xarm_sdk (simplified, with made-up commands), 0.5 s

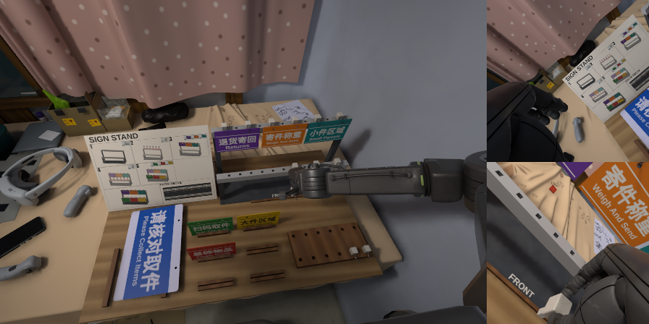R 493 -228 216, 0 -11 -99, 100 0 0, 8, tips 13 25 104, 13 52 105, 6 38 53, -9 36 47, -19 35 43. L 266 385 582, 0 0 -100, -100 0 0, 81, tips 13 10 103, 18 -89 104, 3 -90 105, -11 -90 102, -24 -88 86. Base. Head -8 50. Camera 128 -10 821, 64 -9 -77, -14 -99 0
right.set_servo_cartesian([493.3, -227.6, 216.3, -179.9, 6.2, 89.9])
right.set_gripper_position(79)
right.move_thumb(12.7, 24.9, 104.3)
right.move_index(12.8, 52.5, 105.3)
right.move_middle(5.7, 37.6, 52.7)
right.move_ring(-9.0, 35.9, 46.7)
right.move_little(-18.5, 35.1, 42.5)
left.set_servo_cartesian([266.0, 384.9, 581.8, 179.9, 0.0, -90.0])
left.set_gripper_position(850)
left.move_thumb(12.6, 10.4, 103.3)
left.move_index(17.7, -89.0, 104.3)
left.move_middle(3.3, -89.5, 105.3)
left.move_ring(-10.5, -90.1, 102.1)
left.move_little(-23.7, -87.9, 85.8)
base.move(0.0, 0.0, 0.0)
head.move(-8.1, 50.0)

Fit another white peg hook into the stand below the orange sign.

right.set_servo_cartesian([594.6, -184.7, 236.2, -180.1, 6.2, 89.9])
right.set_gripper_position(0)
right.move_thumb(13.8, 36.9, 101.0)
right.move_index(14.3, 40.9, 102.2)
right.move_middle(5.6, 37.6, 52.6)
right.move_ring(-9.1, 36.1, 46.5)
right.move_little(-18.2, 35.1, 42.5)
left.set_servo_cartesian([266.1, 385.7, 581.6, 180.0, 0.0, -90.0])
